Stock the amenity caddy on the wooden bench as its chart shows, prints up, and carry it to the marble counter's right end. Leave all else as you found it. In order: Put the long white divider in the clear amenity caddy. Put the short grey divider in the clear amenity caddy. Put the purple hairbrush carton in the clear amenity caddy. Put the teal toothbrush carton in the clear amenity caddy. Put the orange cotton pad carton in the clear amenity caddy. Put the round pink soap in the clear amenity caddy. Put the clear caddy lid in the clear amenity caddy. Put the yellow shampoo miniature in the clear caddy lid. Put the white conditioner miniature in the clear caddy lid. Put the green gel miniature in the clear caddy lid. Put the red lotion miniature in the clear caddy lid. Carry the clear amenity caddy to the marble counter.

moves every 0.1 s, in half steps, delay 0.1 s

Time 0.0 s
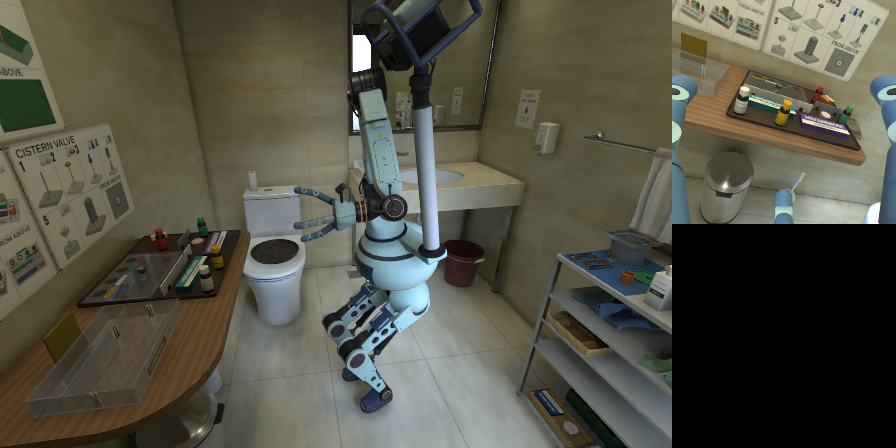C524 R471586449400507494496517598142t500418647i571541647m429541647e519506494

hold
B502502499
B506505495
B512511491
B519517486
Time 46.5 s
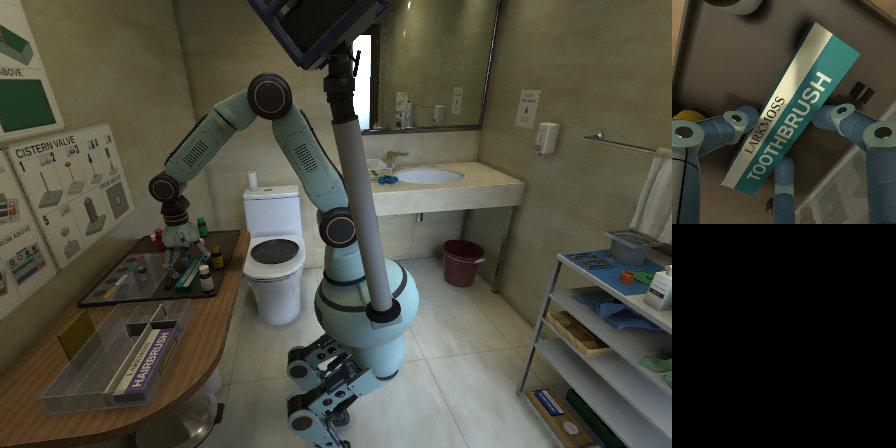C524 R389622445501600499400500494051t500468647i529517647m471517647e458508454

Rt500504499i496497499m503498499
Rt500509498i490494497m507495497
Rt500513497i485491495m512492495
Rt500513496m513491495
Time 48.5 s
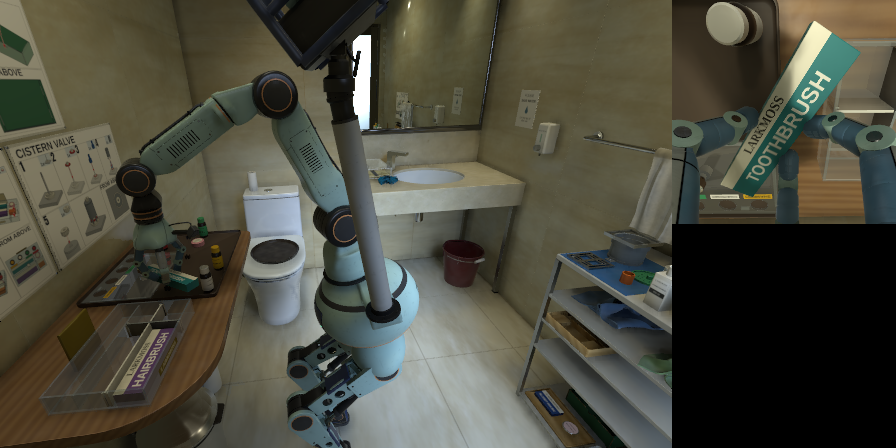C524 R389608415500600501462501407036t500469647i519515645m482515644e460507449

R500496454499444502500
R501494456500442500500
R501494456500444500500
R501494456500444500500
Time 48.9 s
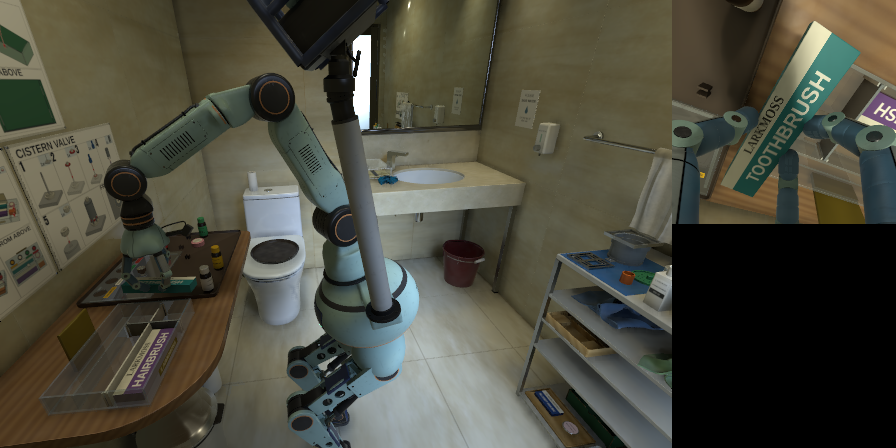C524 R389607406500600500505500400036t500469647i519515645m482515644e458509446

R501494456500444500500
R501496456498444499500m504492498
R500496454498444499500
R500494454500444500500
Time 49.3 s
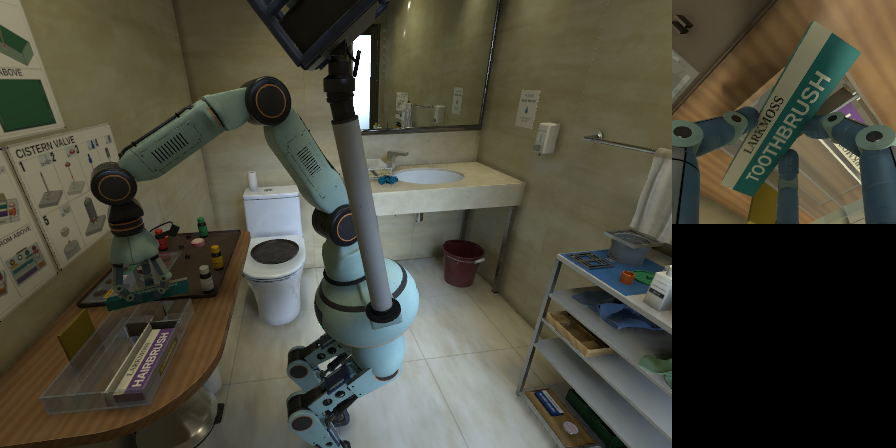C524 R390606396501600500547500411037t500469647i519515645m482515644e456510442

R500494454500444500500
R501494453499444502500
R500494450499444502500
R502494448500444500500
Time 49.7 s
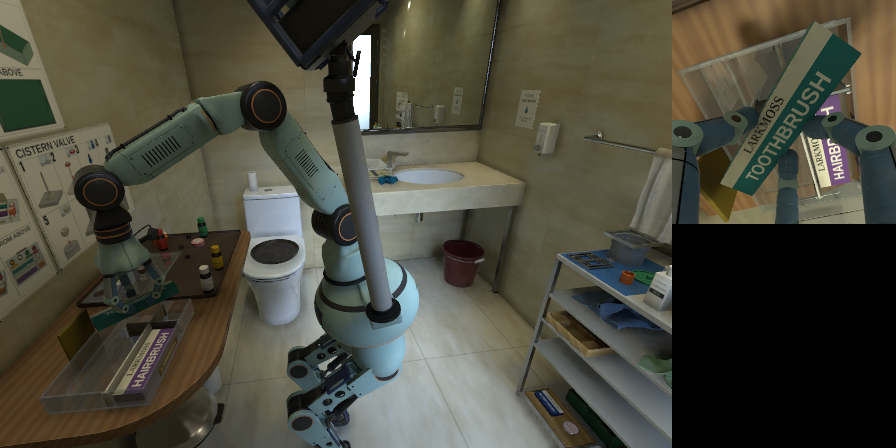C524 R389604385500600500579500439037t500469647i518515645m482515645e453513437

R500496447500444500500
R500496444500444500500
R501498443500444500500
R501510446500448500500i495492497m505493497
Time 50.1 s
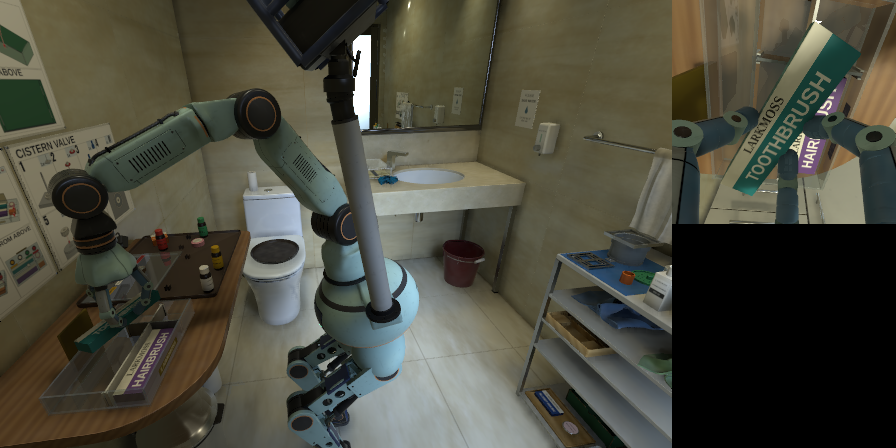C524 R390603373500600501598500478037t500469647i518515645m482515645e451516431

R501522453499456502500
R499532469497468500500
R500532487498482499500
R500520497500492500500
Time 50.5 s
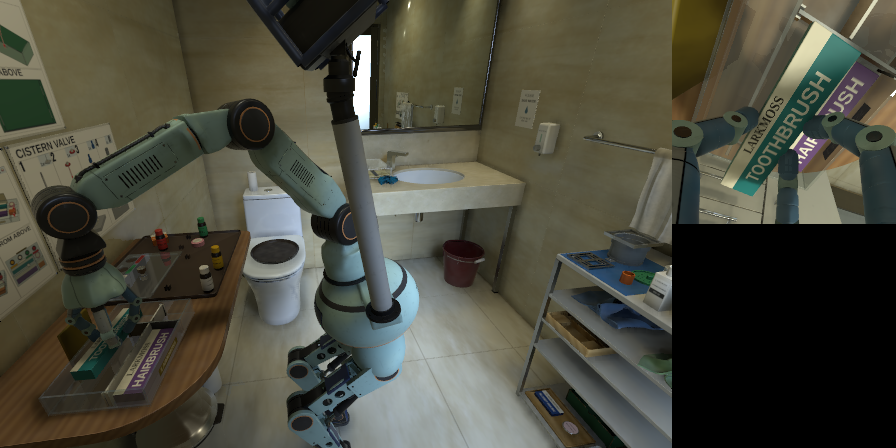C524 R390609365500600500600500507036t500469647i518515645m482515644e448521425

hold
hold
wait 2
R500502500
R500506500500500497500
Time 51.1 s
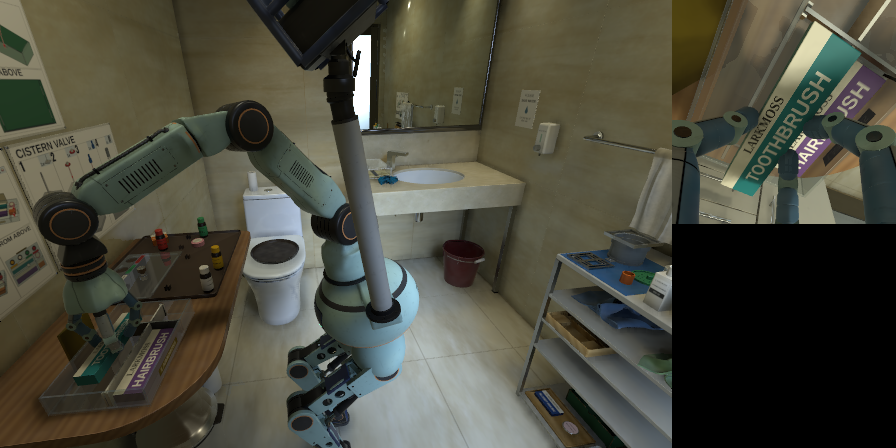C524 R390610365500600500600500509036t500469647i518515645m482515644e447521424

R500516500
R500522500
R500524500
R498520499
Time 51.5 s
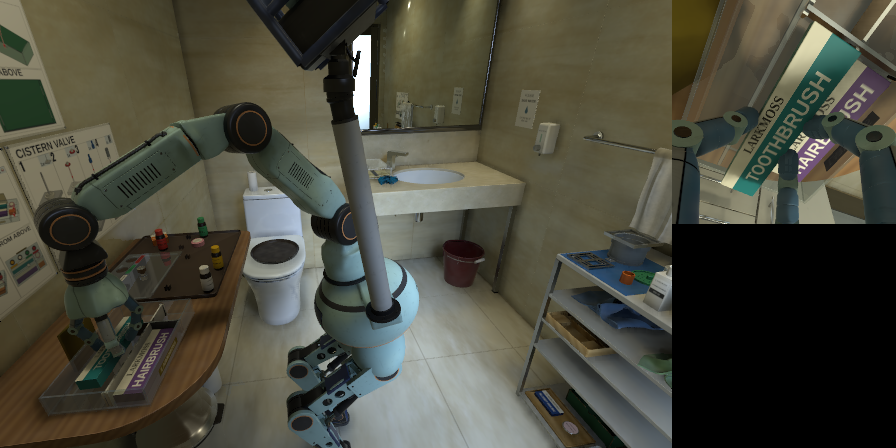C524 R390613365501600500600498509036t500469647i518515645m482515644e446522423

R500512500
R500504500
hold
hold
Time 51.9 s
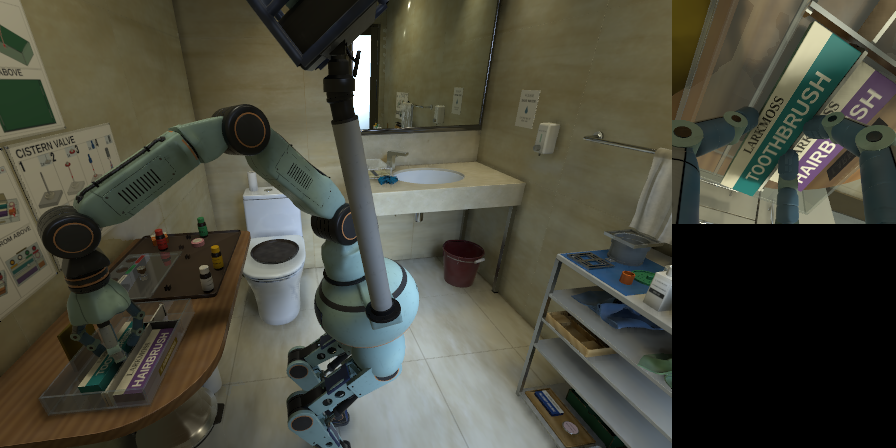C524 R390616365501600500600499509036t500469647i518515645m482515644e445523423

Rt500507498i497496498m503496498
Rt500499500i499500500m501500500
Rt500498500i502501500m498501500
Rt500496500i504502500m496502500
Rt500490500i513505501m487505501
Rt500483499i520508501m480508501
Rt500490500i517506502m483506502
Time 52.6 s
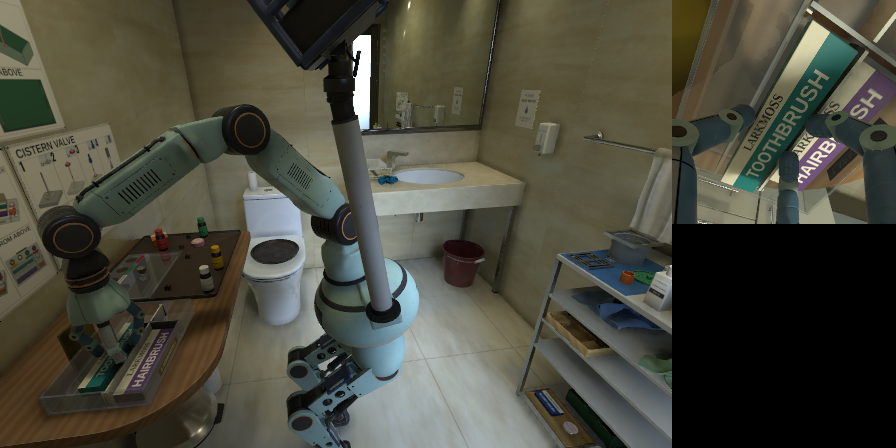C524 R390616365501600500600499509046t500463647i523518645m478518645e445523423

hold
Rt500501500
Rt500501500m498500500
Ri501500500
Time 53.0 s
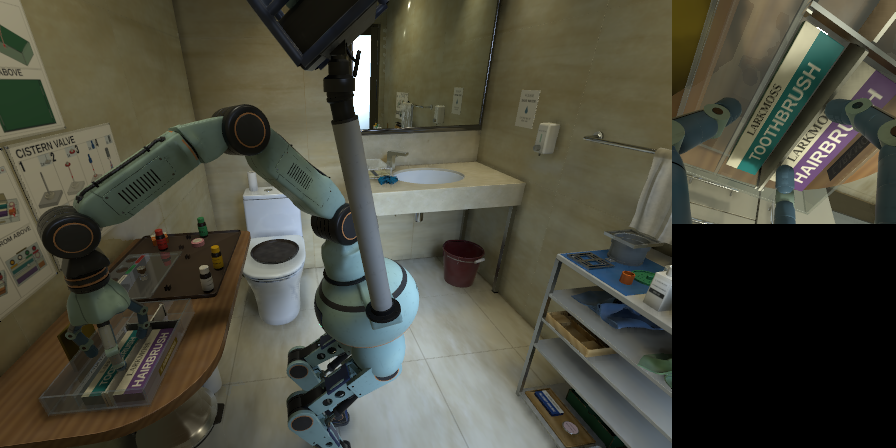C524 R390616365501600500600499509076t500453647i539523647m461523647e445523423

R500498500
R500490500
R500474500
R497456510499504502500
R492442524498508503500
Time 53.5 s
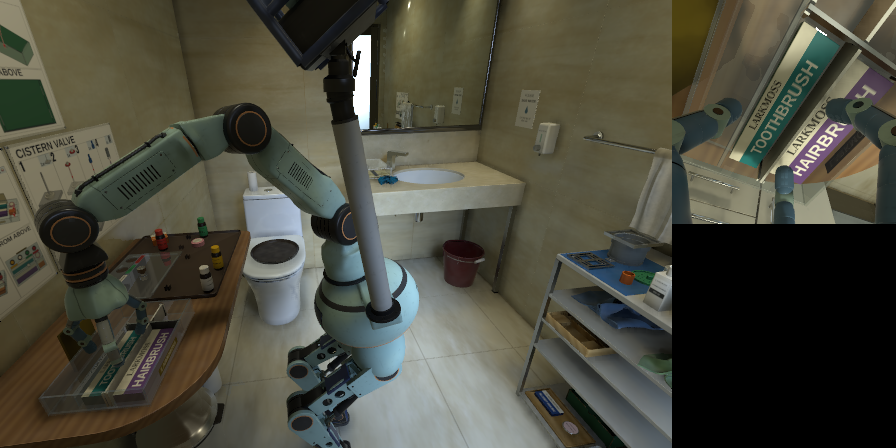C524 R389612365501600500600499509076t500454647i540523647m460523646e446523423

R485444546496510505500
R474456571495512506500
R468472589494516511500
R463486598493518512500
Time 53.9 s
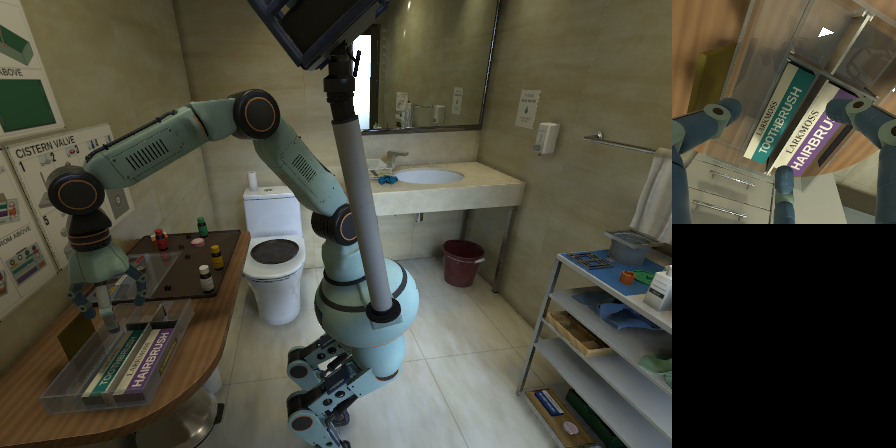C524 R385602377496600497600504500076t500454647i540523647m460523646e450516432

R462494602493518512500
R461498604495520514500
R464500600495522514500
R464500600495522514500
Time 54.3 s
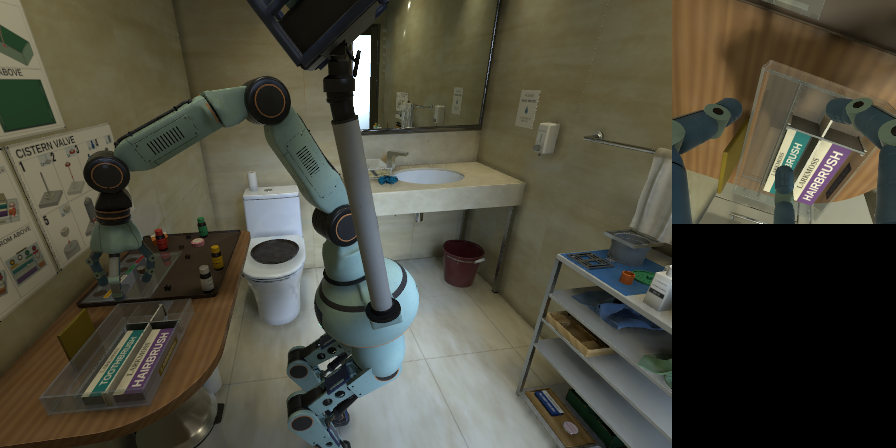C524 R376600399486599492598513485076t500454647i540523647m460523646e456510443

R462498602497524513500
R462498602499524512500
R462498602498524509500
R462498602501524506500
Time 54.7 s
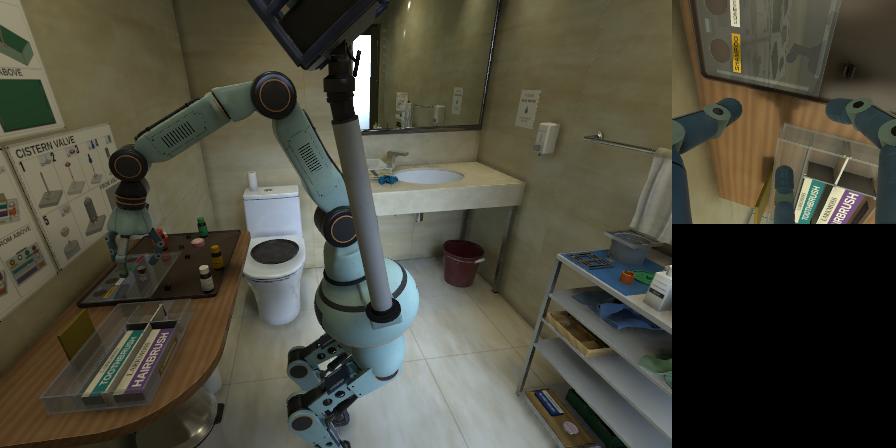C524 R368600421476597492592520467076t500454647i540523647m460523646e459507450

R461498601502524504500
R461500601502526501500
R462500602502526497500
R461500601502524494500
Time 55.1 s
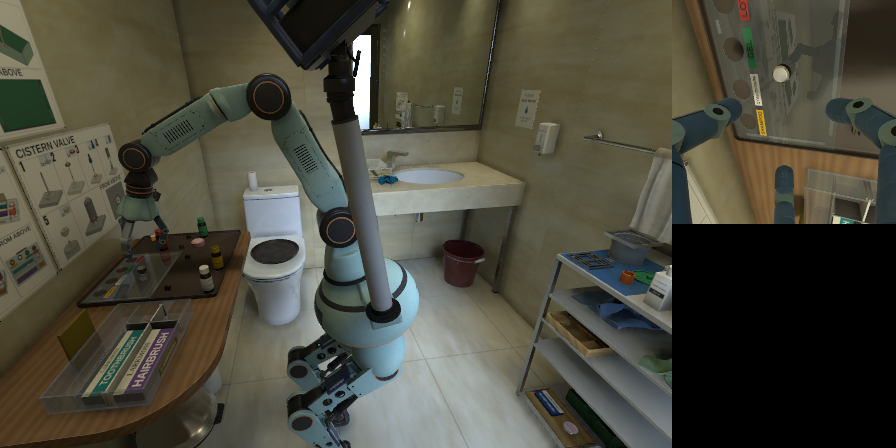C524 R359600444474596497584521451076t500454647i540523647m460523646e457508454

R459500600502524491500
R460498602500524490500
R461498601500522487500
R460500602501522486500
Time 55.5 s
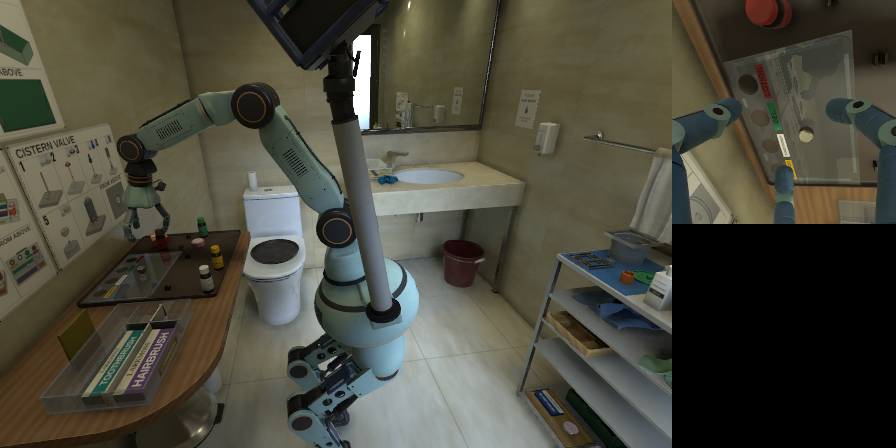C524 R351599466481598501575515436076t500454647i540523647m460523646e448513459

R461502601501522486500
R461500601498520486500
R461504601498518486500
R460514598498518486500
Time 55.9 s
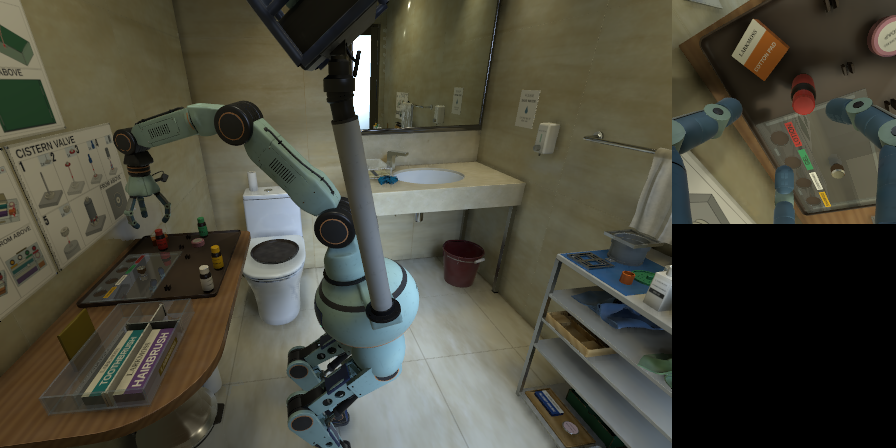C524 R342599488492600501566506425076t500454647i540523647m460523646e433524467

R466528585498516489500
R475544562500512493500
R486548535501508496500
R493544515500506497500
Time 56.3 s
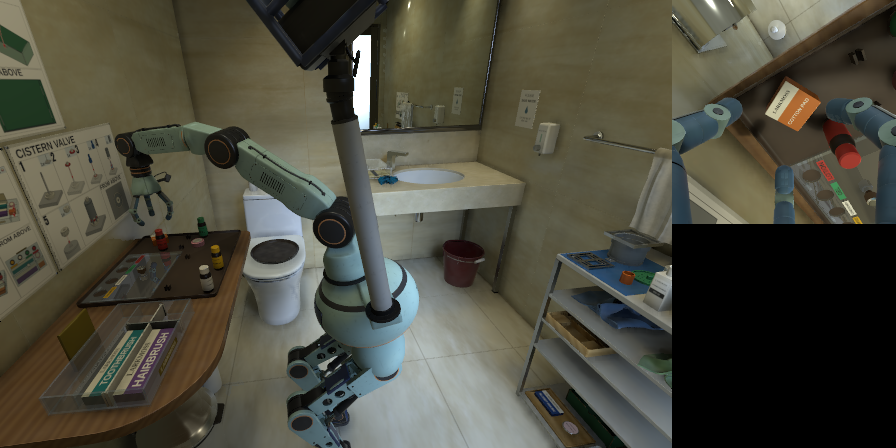C524 R336606505500600501558500418076t500454647i540523647m460523646e420542478

R498530503
R498516499
R498502499
hold
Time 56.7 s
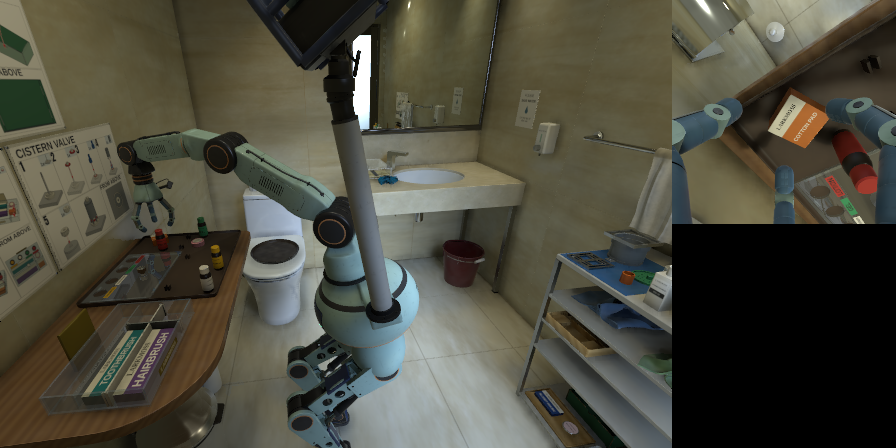C524 R336612505501600500556500417076t500454647i540523647m460523646e418545480

hold
R500512497
R500524497
R498532499
R498534499
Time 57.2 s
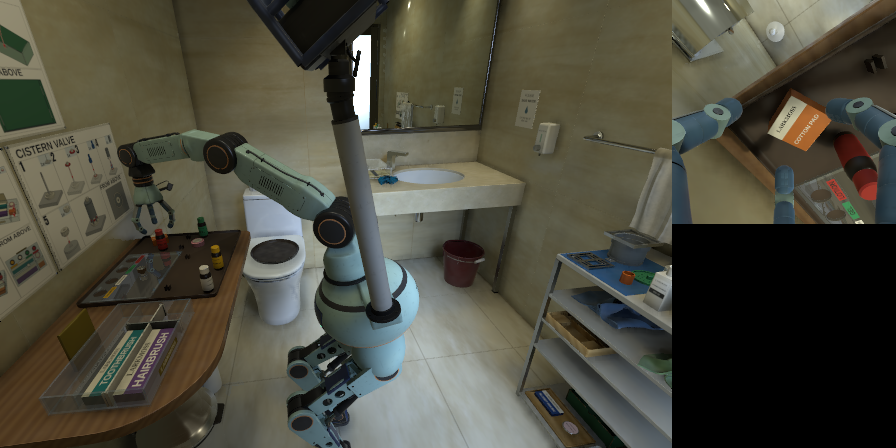C524 R336614505501600501556500417076t500454647i540523647m460523646e418546479

R498532499
R500526500
R500516500
hold
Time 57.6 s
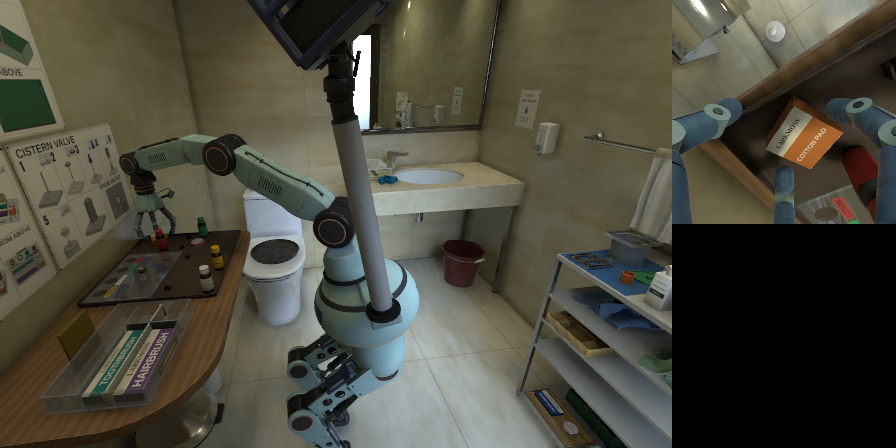C524 R335621505501600501556500417076t500454647i540523647m460523646e417547479

hold
hold
Ri496497501m504498501
Rm503498501
Rm503498501
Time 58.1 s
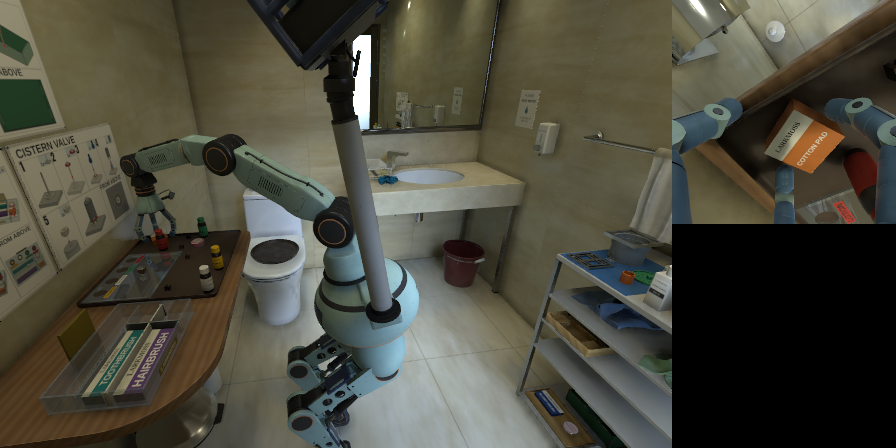C524 R335622505501600501556500417074t500454647i538522647m462523647e417547479

Ri495497501m504497501
Ri495497500m504497500
Ri495497500m505497500
Ri494497500m505497500
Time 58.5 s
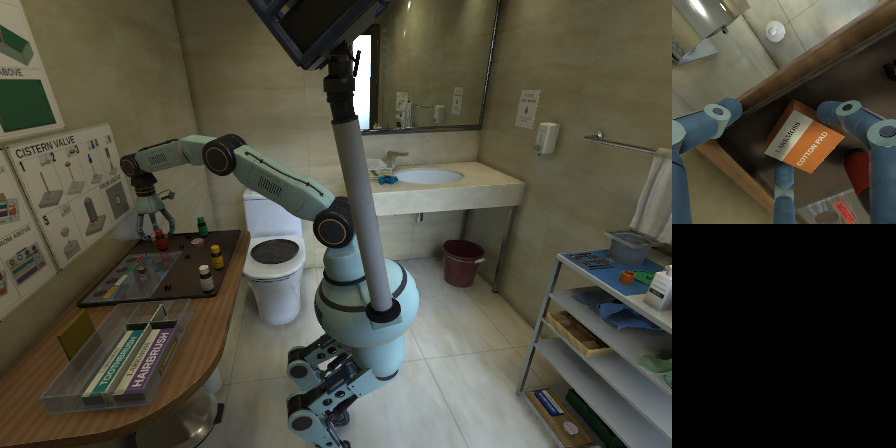C524 R335622505501600501556500417066t500454647i533519648m466520648e417547479

Ri495497500m505497500
Ri494497500m505498500
Ri494497499m506498500
Ri495498499
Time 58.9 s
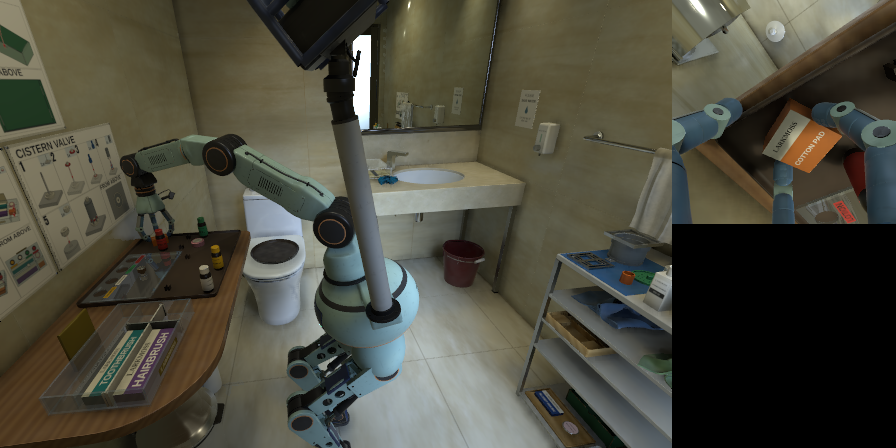C524 R335622505501600501556500417062t500454647i531517648m468517648e417547479

Ri495499499
R500498500i495500499
R500486500
R500472500
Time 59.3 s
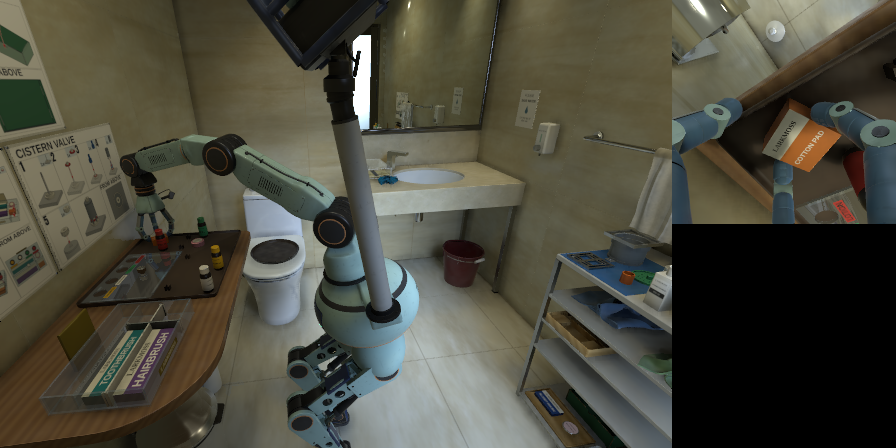C524 R335621505501600500556500417062t500454647i531516648m468517649e417547479

R501458498500498500500
R502446497500494500500
R508430486500490500500
R516420472500486500500
